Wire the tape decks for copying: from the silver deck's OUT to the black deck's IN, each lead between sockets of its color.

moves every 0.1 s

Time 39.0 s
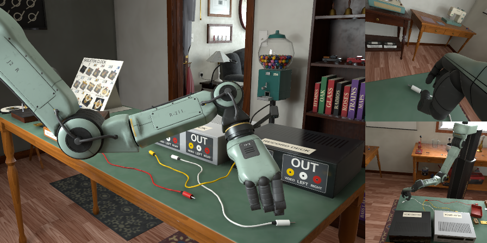C515 R547591411527596502505501400008t522537628i524576631m508552589r487548580e442555434

hold
R500503500
hold
hold
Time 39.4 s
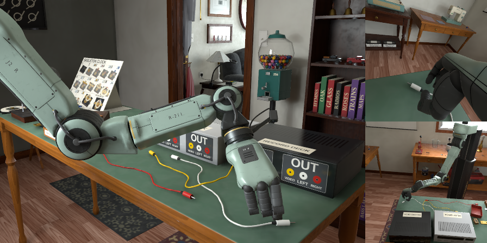C515 R546593411526596502505501400008t522537628i524576631m508552589r487548580e441555434

R504504499500502500500
R508508498500505500500
R511510498500508500500
R511511499499508501500
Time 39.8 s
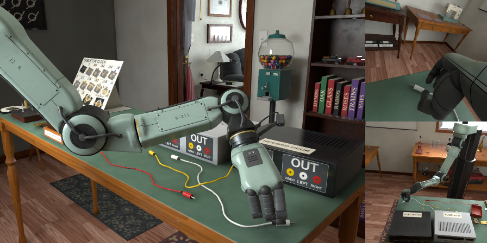C515 R549595411526596500497501400008t522537628i524576631m508552589r487548580e446552434

R508511500499506501500
R505511499500503500500
R502509499
R500507499
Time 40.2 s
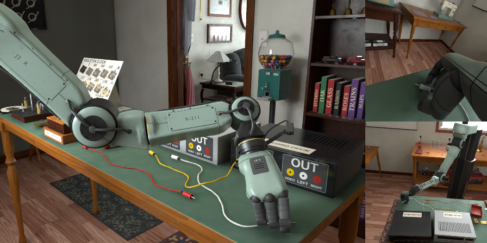C515 R552600410525597498492500400008t522537628i524576631m508552589r487548580e450549435

R500504500
hold
hold
Rt500502500i500496500
Rt500504500i500495500
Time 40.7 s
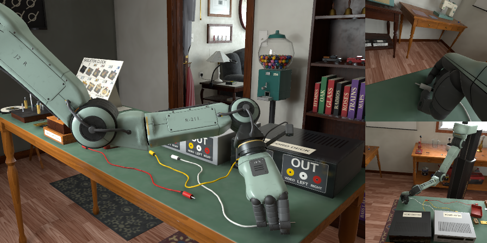C515 R552600410526597498492500400006t522538628i524574631m508552589r487548580e450549435

Ri500495500
Ri500495500
Ri500495500
Rt500502500i500495500
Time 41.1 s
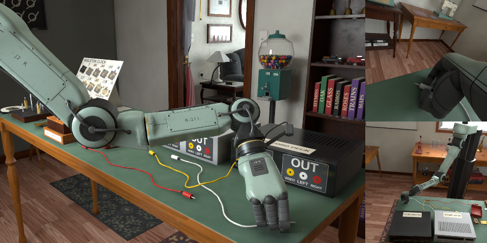C515 R552600410526597498492500400001t522541628i524569631m508552589r487548580e450549435

Rt500499500i500499499
Rt501503498i501497497m500500499r500500499
Rt501507496i501493495m500499496r500500496
Rt502510495i502491495
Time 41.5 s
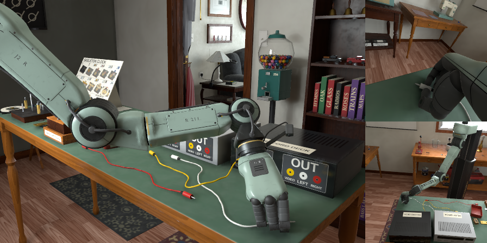C515 R552601410525597498492500400000t522541627i525567629m508552587r487548577e450549435

Rt501509496m500500496r500500496
Rt501510496i501491496m500500496r500500497
Ri501491496m500500496r500500497
Rm500500496r500500497
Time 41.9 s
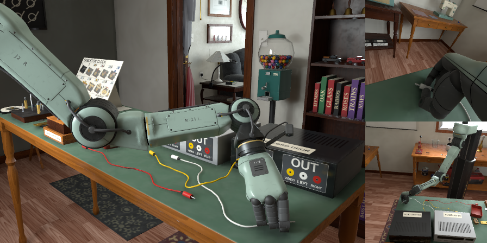C515 R552601410525597498492500400000t522542628i525566630m508552583r487548574e450549435

Rm500500496r500501497
hold
R500498500t502510496m500500497r500501497
R500493500
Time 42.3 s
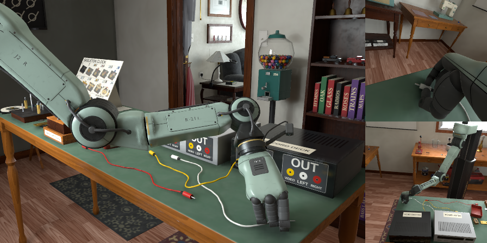C515 R552600410525597498492500400000t522542628i525566630m508552578r487549570e450549435

R499488504m500501498r500501498
R497483510501498500500
R495483518502494501500m500502499r500502499
R491486527504490502500
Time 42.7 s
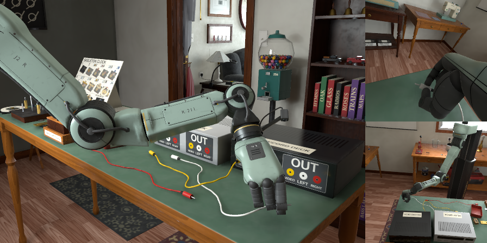C515 R550592416525597502498502400000t522542628i525567630m508554576r487551568e448550436

R489490536506486503500
R487493542507482504500
R485495546508479504500
R486495548510477504500
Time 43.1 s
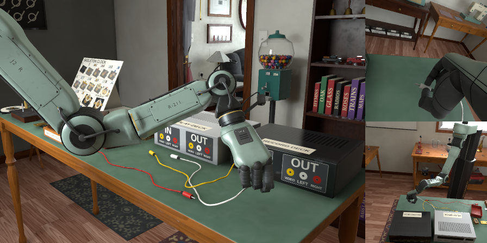C515 R544588436517597519526514405000t522542628i525567630m508554576r487552568e441555439

R486495548510476505500
R487496547510477505500
R492500545509480504500
R498504542508483503500
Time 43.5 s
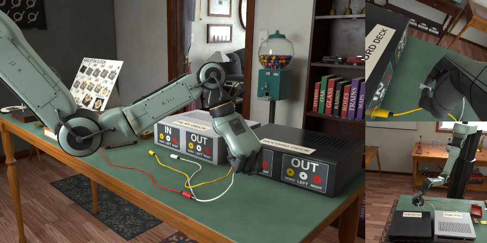C515 R538587458502594535554528421000t522542628i525567630m508554576r487552568e438556441

R504508535506486502500
R509510527505490502500
R511512519503494501500
R510510512
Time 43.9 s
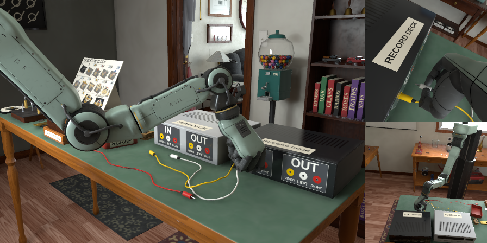C515 R542591469494592539564534430000t522542628i525567630m508554576r487552568e442554444

R507507507501500500500
hold
hold
hold
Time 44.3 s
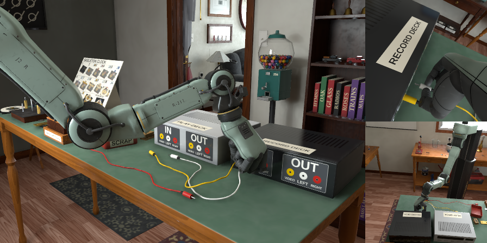C515 R543592470494592540563534431000t522542628i525567630m508554576r487552568e443553444

hold
R502501501500501500500
R503501502499502501500
R503501502
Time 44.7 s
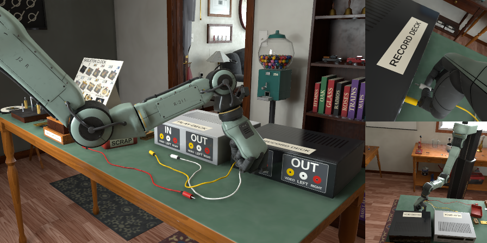C515 R544592471494592539562534429000t522542628i525567630m508554576r487552568e444552445

R503501503499501501500
R502501503
R503501503
R503501502
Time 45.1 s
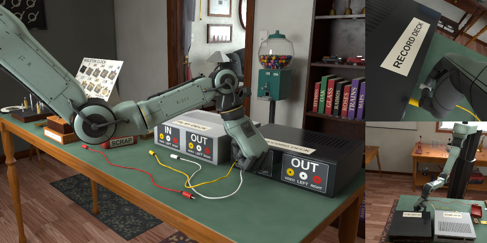C515 R545592472494592539561534429000t522542628i525567630m508554576r487552568e445551446

R502501502t502511495i502491496
R501501502
R501501501
hold
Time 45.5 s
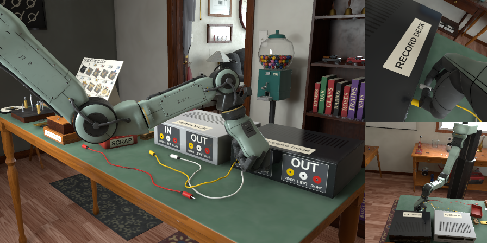C515 R545592472494592539561534429000t522542628i525567630m508554576r487552568e446550446

hold
hold
R501501502t503517490i503485491m500500501
R502501503t504525484i504477485
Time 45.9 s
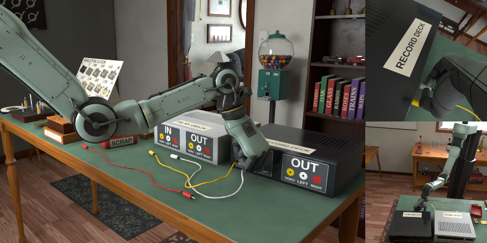C515 R546592473494592539561534429000t522543628i525566630m508554577r487552568e446550446

R503500504t504526483i505477484
R504500506t505527483i506476484m500500499
R505501507
R505500508
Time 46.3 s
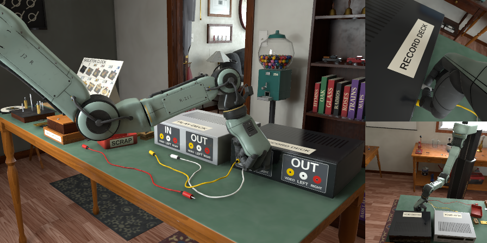C515 R547592474494592539561534428000t521543628i525566631m508554576r487552568e447549447

R506500509
R507501509
R505500508
hold
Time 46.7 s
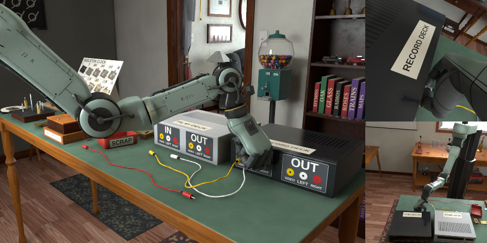C515 R547592475494592539561534428000t520544628i525567631m508554576r487552568e448548448

R502501505
R500501502
R499501502
R500501502
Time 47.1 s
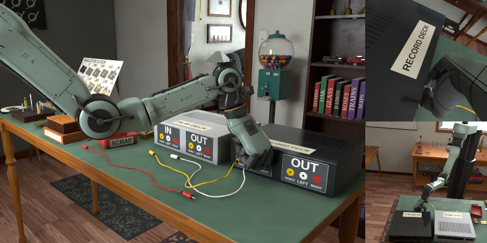C515 R547592475494592539561534428000t520544628i525567631m508554576r487552568e448548448

R500501502
R500501502
R500501501
hold
hold
R500501501
R500501500
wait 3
Rt507525484
R500501501t503513493i502488493
Rt499500500i500499500
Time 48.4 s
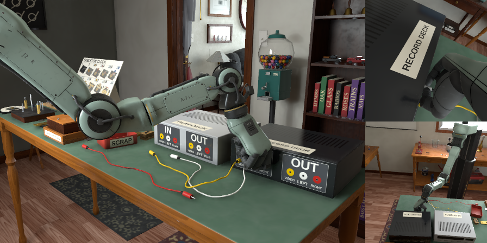C515 R547592475494592539561534429000t521544628i525566631m508554576r487552568e448548448

R500501502t500499500i500501500
hold
Rt500499499i500500499
Rt500499500i500500499
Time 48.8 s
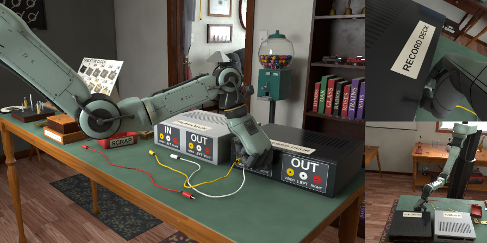C515 R547592475494592539561534429000t520542628i524569631m508554576r487552568e448548448

Rt501495500i500505500m500500501r500499501
Rt502492500i499509499m500499506r500498506
Rt502494500i499509499m500499507r500497508
Rt501499501i499504500m500500507r500498508
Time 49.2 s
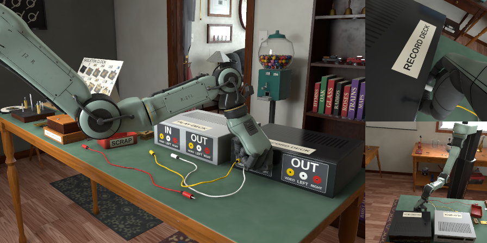C515 R547592476494592539561534429011t522535628i524577630m508553581r487549573e448548448

R500498498i500500501m499500507r500499506
R499492495t500501500m499499506
R496487491499498499500i500498500r500500502
R492482488498495499500m500500502
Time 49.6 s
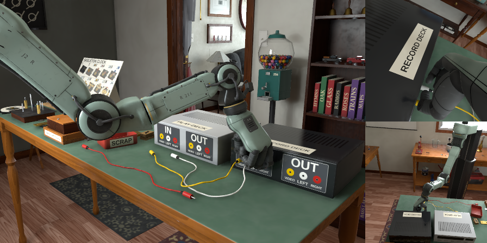C515 R546588473494592538562533429009t522536629i523577631m508552588r487548579e447549447

R487481486496489498500r500500501
R482484484493482496500
R477489483490478495500m500500501
R475494485490476495500
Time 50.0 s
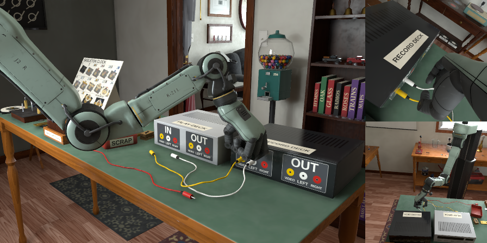C515 R539581466492596527580522444009t522536628i523576631m508552589r487548580e440555444

R476499487490476495500
R477501488490476494500
R477502489490476495500
R477502489490476495500
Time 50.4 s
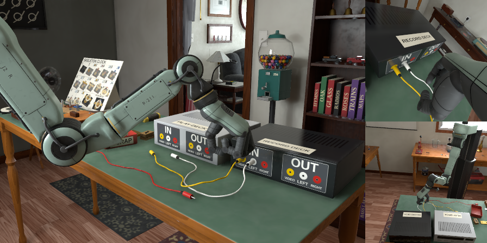C515 R528580460494599508596508475009t522536628i523576631m508552589r487548580e428563440

R477502489491476495500
R477502490491476495500
R477502490490477495500
R477502489490477495500
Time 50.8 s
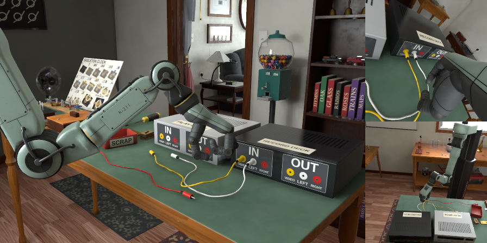C515 R519580455501600494600499507009t522536628i523576631m508552589r487548580e415568435

R476502489490476495500
R476503489490476495500
R475505488491477495500
R474509488491477495500
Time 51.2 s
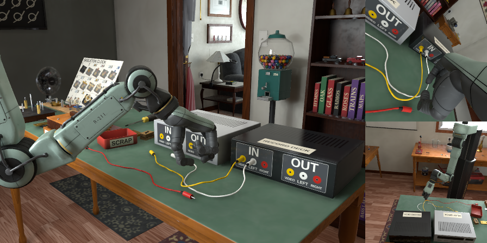C515 R508581449516597480588495547009t522536628i523576631m508552589r487548580e401572431

R477515490491478495500
R483521493492482496500
R490523496495488498500
R497520498
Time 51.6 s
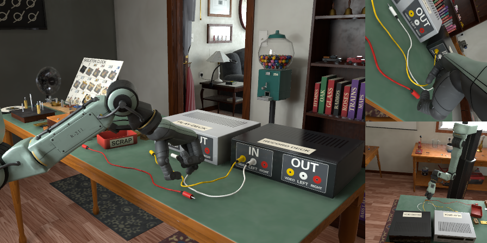C515 R500589445528593476572496569009t522536628i523576631m508552589r487548580e388573429

R500514499
R500506500500500500500
hold
hold
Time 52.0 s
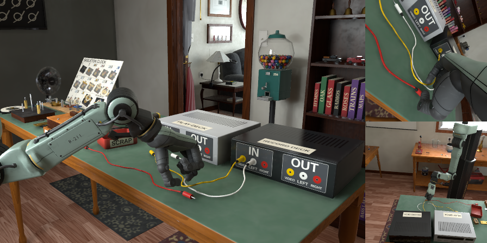C515 R500592445529593476571496570009t522536628i523576631m508552589r487548580e387573429

R500502500
R503506497
R505509495
R506511494
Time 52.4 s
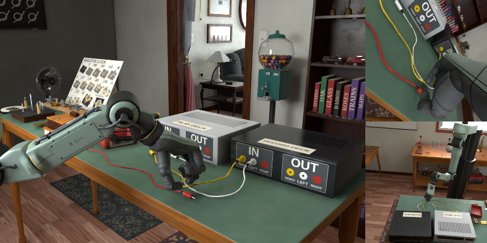C515 R502594444528593476571496570009t522536628i523576631m508552589r487548580e387573429

R506512494
R504512496
R502511498
R501509499
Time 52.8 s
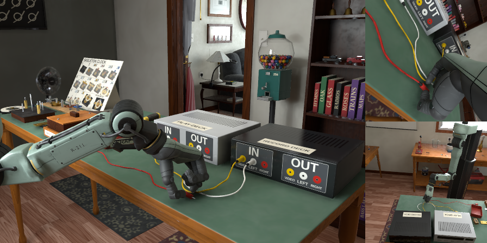C515 R503599442528593476571496570009t522536628i523576631m508552589r487548580e387573429

R500507500
hold
hold
hold
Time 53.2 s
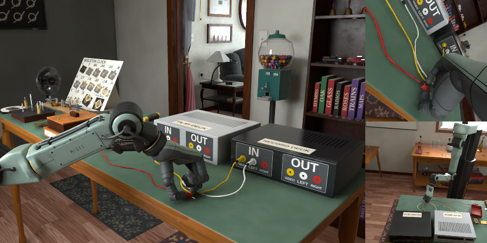C515 R503599442529593476571496570009t522536628i524576630m508552589r487548580e387573429

Rt500501500i500499500
Rt500504500i500495500
hold
R500503499499500501500t500504500i500498500
Ri500501500
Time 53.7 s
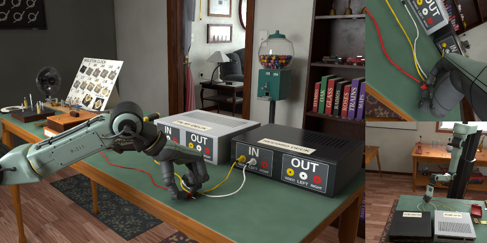C515 R503599442529593476571496570004t522540629i524574630m508552589r487548580e387573429

R499504499
Rt500502500
Rt500503500
Rt500503500
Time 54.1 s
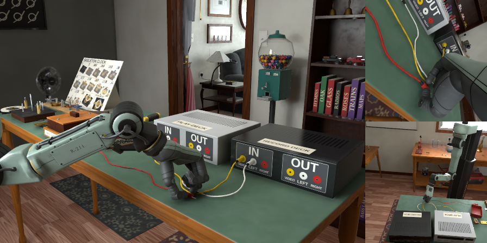C515 R503599442529593476571496570002t522542629i524575630m508552590r487548580e387573429

Rt500503500
Rt500503500
Rt500503500
Rt500503500
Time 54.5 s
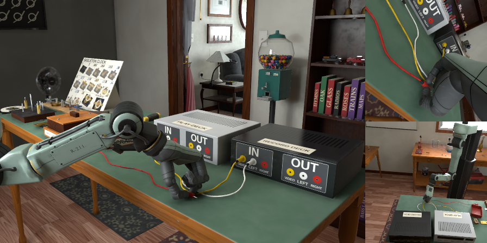C515 R503599442529593476571496570000t522546629i524575630m508552590r487548580e387573429

Rt500503500
Rt500503500
Rt500500499i500499500
Rt501504497i501495498m500500497r500501498
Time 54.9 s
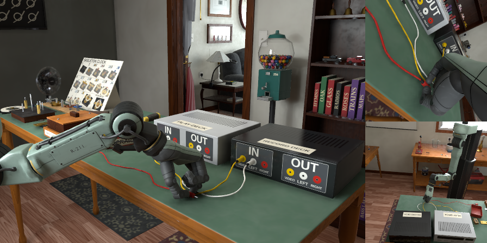C515 R503599442529593476571496570000t522548629i524575630m508552590r487548580e387573429

Rt501508495i501491496m500500496r500500496
Rt502509495i502489496
Rt501509495m500500496r500500496
Rm500500496r500500497
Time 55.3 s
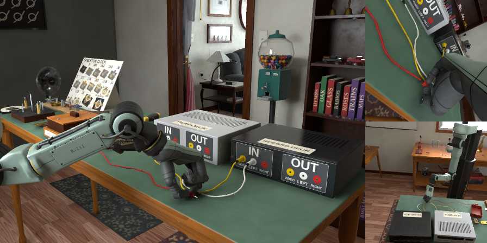C515 R503599442529593476571496570000t522548628i524574630m508552586r487548576e387573429

Rm500500496r500500497
Rm500500496r500501497
hold
R499503500m500500496r500501497
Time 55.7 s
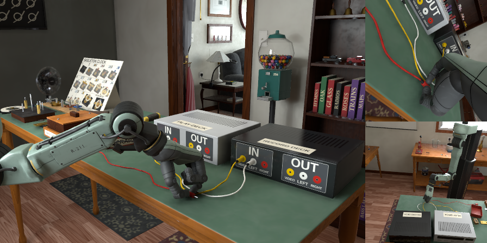C515 R503599442529593476571496570000t522548628i524574630m508552580r487549572e387573429

R499499500
R500495499m500501497r500501497
R503490497
R507488494500498500500
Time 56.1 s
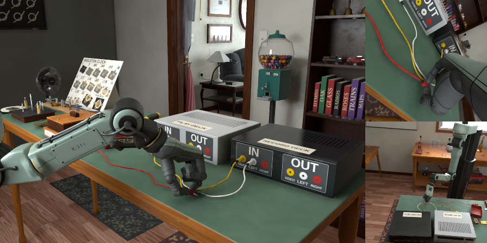C515 R504597442528593475571497570000t522548628i524574631m508553576r487550568e388573429

R512490490500490500500t502510494m500501499r500501499
R516494486500483500500
R519498483500479500500
R520501482500476501500
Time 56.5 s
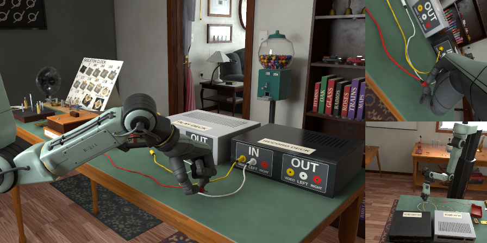C515 R510593436533593482554497584000t522548628i524574631m508554576r487551568e399572427

R521501481500475501500
R522500481500475500500
R522500481500476500500
R520501482500477500500
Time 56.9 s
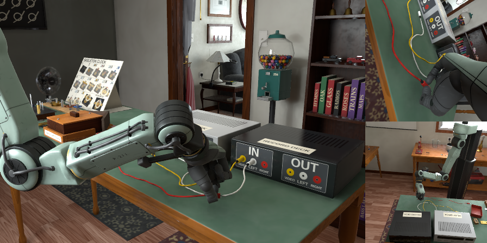C515 R520593428538593496518497598000t523548628i524574631m508554576r487551568e419567420

R518504484500479500500
R515507486500483500500
R510510490500491501500
R506513495
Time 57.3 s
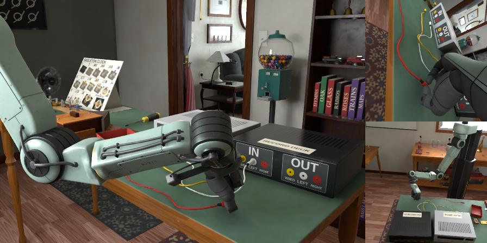C515 R527596423537593506493496600000t523548628i524574631m508554576r487551568e432560414

R503512498499500500500
R501509499
R500505500
hold
